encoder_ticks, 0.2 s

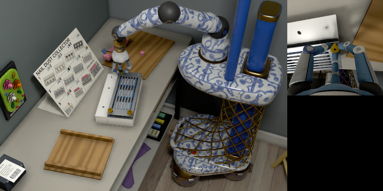R joints -57 54 -45 98 49 48 104, 505 204 94, 2 -1 -100, -41 -91 0, 19, tips 0 -19 146, 15 8 146, -15 9 145. Torso joints 581. Base. Camera -220 1583 1462, 28 -65 -71, -92 -39 -1
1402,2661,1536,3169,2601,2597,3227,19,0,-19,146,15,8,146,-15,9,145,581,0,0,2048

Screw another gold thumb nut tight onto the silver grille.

1399,2659,1532,3170,2601,2601,3241,4,0,-9,141,2,0,138,-2,0,138,581,0,0,2048
